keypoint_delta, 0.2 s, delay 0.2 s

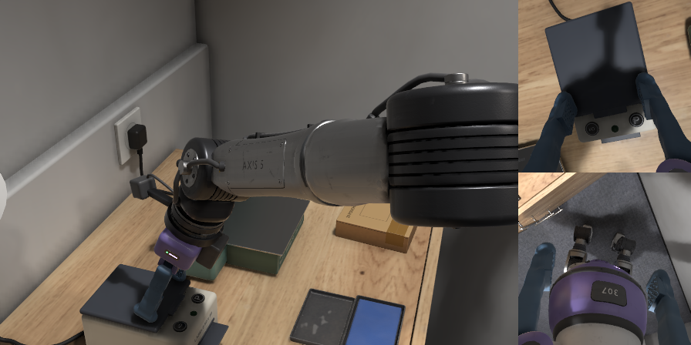R 472 225 854, 0 100 0, 90 0 44, 100. L -123 529 625, -38 91 13, 33 0 94, 68. Camera 634, 0 50 87, 100 0 0

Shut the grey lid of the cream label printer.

R501499500 L525432492500500500500501500
